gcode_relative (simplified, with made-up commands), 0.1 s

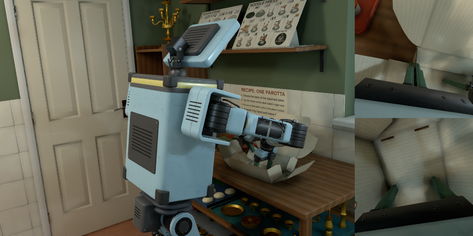R 470 -10 17, -1 25 -97, 100 6 0, 88. L 534 123 75, 50 3 -87, 6 -100 0, 3. Base. Camera -680 -1137 650, 50 84 -21, 85 -53 -7

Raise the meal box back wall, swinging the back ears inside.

T1 G91 G1 X0.0 Y0.0 Z0.0 A0.0 B0.0 C0.0 S88.5
T2 G91 G1 X-6.4 Y-0.5 Z-4.7 A0.0 B0.0 C0.0 S0.3
